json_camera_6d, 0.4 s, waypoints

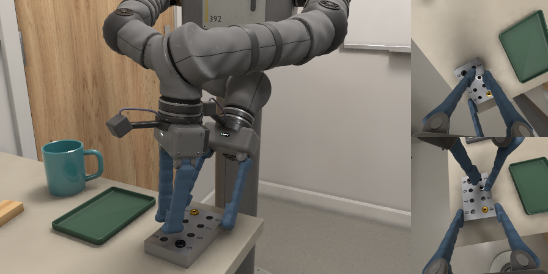R -2 131 671, -32 90 -28, -87 -17 47, 77. L -57 128 609, -11 96 27, -38 -30 88, 20. Camera 364, 0 -95 -32
{"right": {"position": [-0.002, 0.131, 0.671], "rotation": [-0.380, -0.394, -0.837, -0.866, -0.166, 0.471], "gripper": 0.077}, "left": {"position": [-0.057, 0.128, 0.609], "rotation": [-0.917, 0.007, -0.398, -0.382, -0.296, 0.876], "gripper": 0.020}}

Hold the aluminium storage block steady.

{"right": {"position": [-0.002, 0.131, 0.671], "rotation": [-0.379, -0.394, -0.837, -0.866, -0.167, 0.471], "gripper": 0.069}, "left": {"position": [-0.055, 0.136, 0.612], "rotation": [-0.914, 0.009, -0.405, -0.390, -0.295, 0.872], "gripper": 0.020}}
